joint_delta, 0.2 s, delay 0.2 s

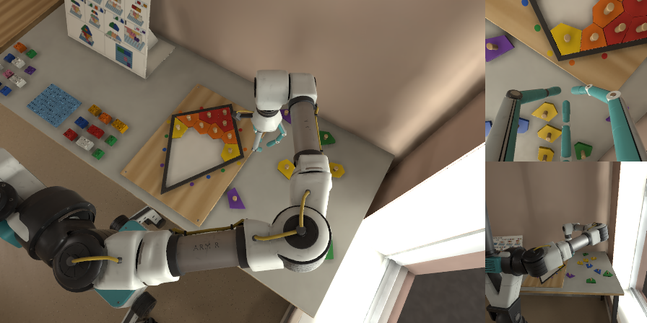R joints 114 53 -106 92 -82 84 -150, 591 -248 72, -1 1 -100, 99 14 -1, 23, tips 0 -18 200, 15 9 200, -15 9 199. Torso joints 204. Base. Camera 207 -473 941, 31 25 -92, 60 -80 -1

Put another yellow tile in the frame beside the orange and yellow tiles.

R507551477363500502470499t500500500i500500500m500500500 T498 B500500500
